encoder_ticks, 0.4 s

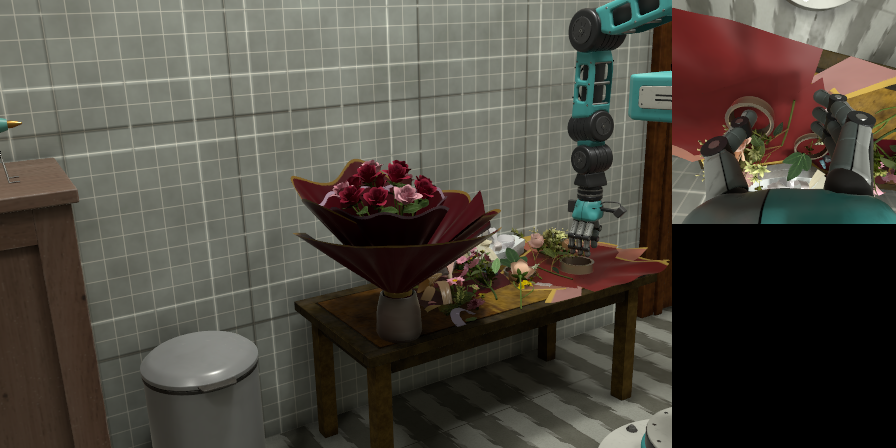R joints 5 96 91 0 -7 -111, 402 -36 94, 1 0 -100, -27 96 0, 59, tips 0 -37 122, 19 36 123, 0 37 123, -19 36 124. Camera -714 1235 604, 86 -43 -25, -46 -89 -6
2109,3146,3078,2049,1964,782,59,0,-37,122,19,36,123,0,37,123,-19,36,124

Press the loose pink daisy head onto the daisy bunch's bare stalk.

1979,3125,3016,2049,2052,734,69,0,-43,122,19,42,123,0,42,123,-19,42,124
